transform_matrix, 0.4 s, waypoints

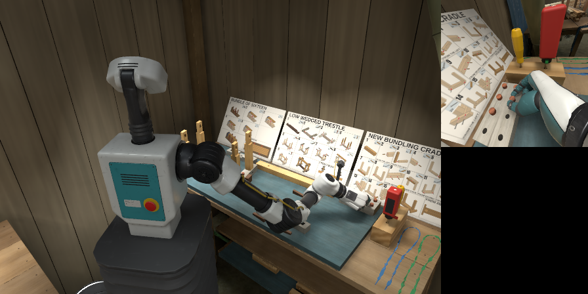R 416 -735 74, 61 -40 -69, -55 -84 0, 3, tips 16 34 124, 16 60 125, 7 45 64, -10 42 57, -22 41 52. Base. Camera -786 -415 960, 86 20 -47, 19 -98 -7
matrix: 0.577 -0.546 0.607 0.416 -0.372 -0.838 -0.400 -0.735 0.727 0.005 -0.686 0.074; gripper: 0.003; thumb: 0.016 0.034 0.124; index: 0.016 0.060 0.125; middle: 0.007 0.045 0.064; ring: -0.010 0.042 0.057; little: -0.022 0.041 0.052
base: 0.000 0.000 0.000

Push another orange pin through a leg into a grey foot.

matrix: 0.577 -0.546 0.607 0.416 -0.371 -0.838 -0.400 -0.735 0.727 0.006 -0.686 0.111; gripper: 0.000; thumb: 0.015 0.041 0.122; index: 0.017 0.052 0.123; middle: 0.007 0.045 0.063; ring: -0.011 0.042 0.057; little: -0.021 0.040 0.052
